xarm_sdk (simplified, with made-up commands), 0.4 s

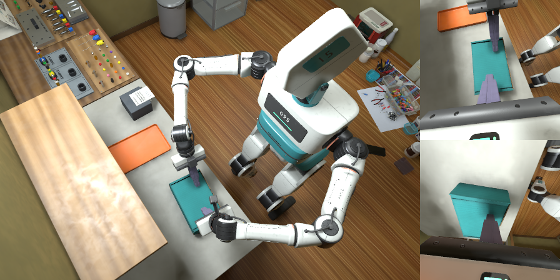R 493 -65 879, 7 50 -86, -99 14 0, 0. L 547 62 939, -7 -49 -87, -99 15 0, 0. Base. Camera 752 282 2120, -31 -34 -89, -80 60 4
right.set_servo_cartesian([493.1, -65.4, 878.8, -179.7, 30.2, -98.1])
right.set_gripper_position(0)
left.set_servo_cartesian([547.0, 61.8, 938.9, 179.9, -29.7, -98.4])
left.set_gripper_position(0)
base.move(0.0, 0.0, 0.0)

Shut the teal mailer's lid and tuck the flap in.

right.set_servo_cartesian([492.4, -66.2, 893.3, -180.2, 30.1, -98.5])
right.set_gripper_position(3)
left.set_servo_cartesian([547.3, 61.3, 938.8, 179.9, -29.8, -98.4])
base.move(0.1, 0.0, 0.0)
